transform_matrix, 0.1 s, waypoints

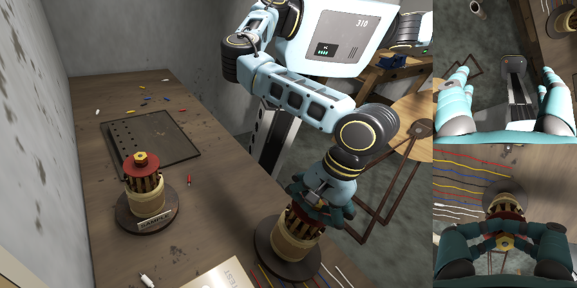R 580 -208 1012, 0 0 -100, -79 -62 0, 0, tips 19 -8 105, 19 3 100, -19 19 109, -19 -18 109. L 421 151 1259, 0 0 -100, 0 -100 0, 112, tips 19 66 131, 19 -66 131, -19 -66 131, -19 66 131. Base. Camera 819 -469 1390, -76 13 -63, 7 99 11
right matrix: 0.619 -0.785 -0.002 0.580 -0.785 -0.619 0.000 -0.208 -0.001 0.001 -1.000 1.012; gripper: 0.000; thumb: 0.019 -0.008 0.105; index: 0.019 0.003 0.100; middle: -0.019 0.019 0.109; ring: -0.019 -0.018 0.109
left matrix: 1.000 0.000 0.004 0.421 0.000 -1.000 -0.002 0.151 0.004 0.002 -1.000 1.259; gripper: 0.112; thumb: 0.019 0.066 0.131; index: 0.019 -0.066 0.131; middle: -0.019 -0.066 0.131; ring: -0.019 0.066 0.131
base: 0.000 0.000 0.000

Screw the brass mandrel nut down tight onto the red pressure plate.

right matrix: 0.289 -0.957 -0.003 0.573 -0.957 -0.289 0.001 -0.210 -0.001 0.002 -1.000 1.012; gripper: 0.005; thumb: 0.019 -0.012 0.107; index: 0.019 0.011 0.106; middle: -0.019 0.010 0.104; ring: -0.019 -0.009 0.104
left matrix: 1.000 0.000 -0.001 0.421 0.000 -1.000 0.001 0.151 -0.001 -0.001 -1.000 1.259
base: 0.000 -0.001 0.000
